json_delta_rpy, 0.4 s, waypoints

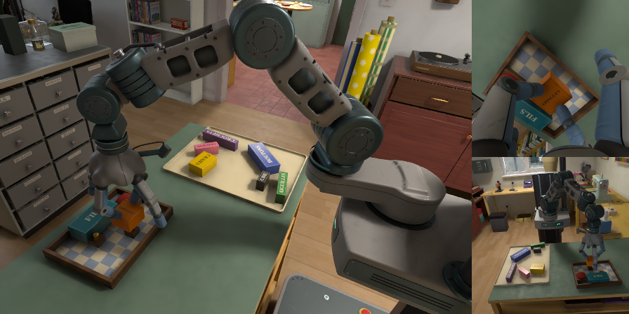R 617 264 107, -1 -1 -100, 3 100 -1, 34, tips 0 -26 156, 98 0 155, 0 26 156, -98 0 156. Base. Camera 229 616 605, 29 -76 -58, -91 -41 8

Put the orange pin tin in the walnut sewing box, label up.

{"arm": {"position": {"x": 9.9, "y": 38.3, "z": -4.1}, "rotation": {"roll": 0.4, "pitch": -0.4, "yaw": 3.8}, "grip": 0.12, "thumb": {"thumb_x": 0.0, "thumb_y": 11.9, "thumb_z": -5.0}, "index": {"index_x": 0.9, "index_y": 0.0, "index_z": -0.1}, "middle": {"middle_x": 0.0, "middle_y": -19.9, "middle_z": -9.3}, "ring": {"ring_x": -0.1, "ring_y": 0.0, "ring_z": -0.1}}, "base": {"forward": 0.1, "left": 0.0, "turn_left": 0.0}}
